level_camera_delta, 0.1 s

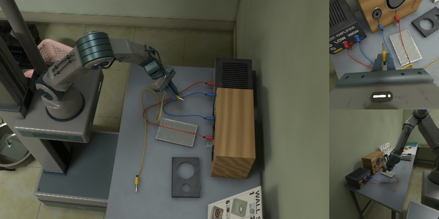R 9 1330 843, 53 79 -32, -51 0 -86, 13. Camera 2252, -2 86 50, 100 3 0

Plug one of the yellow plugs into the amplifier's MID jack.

R522505558501481500487
